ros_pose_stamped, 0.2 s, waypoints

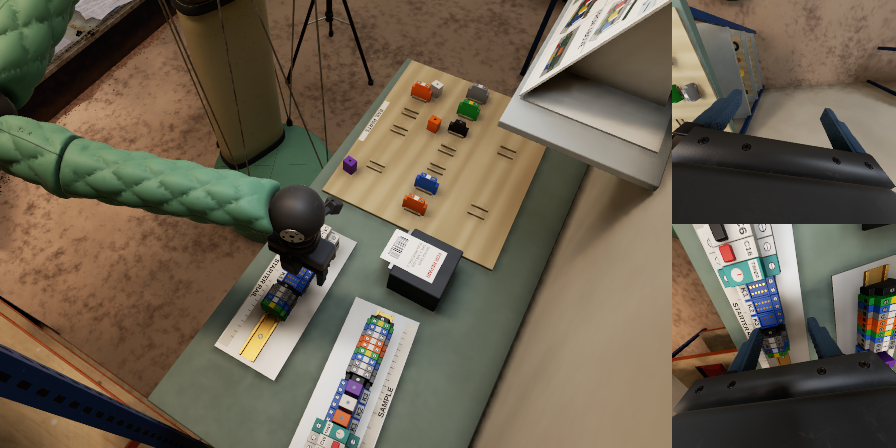R 748 -409 108, 0 0 -100, 94 33 0, 63. L 498 548 253, 0 0 -100, 0 100 0, 110. Base. Camera 1075 -626 953, -37 34 -86, 67 74 0
right_pose: {position: {x: 0.7478, y: -0.4089, z: 0.1075}, orientation: {x: 0.577, y: 0.817, z: 0.001, w: 0.002}}
right_gripper: {position: 0.0627}
left_pose: {position: {x: 0.4980, y: 0.5476, z: 0.2534}, orientation: {x: 0.002, y: -1.000, z: 0.001, w: 0.001}}
left_gripper: {position: 0.1100}
base: {forward: 0.0000, left: 0.0000, turn_left: 0.000}

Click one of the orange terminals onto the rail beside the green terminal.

right_pose: {position: {x: 0.7515, y: -0.3525, z: 0.1062}, orientation: {x: 0.581, y: 0.814, z: 0.000, w: 0.001}}
left_pose: {position: {x: 0.4985, y: 0.5480, z: 0.2530}, orientation: {x: 0.002, y: -1.000, z: 0.001, w: 0.001}}
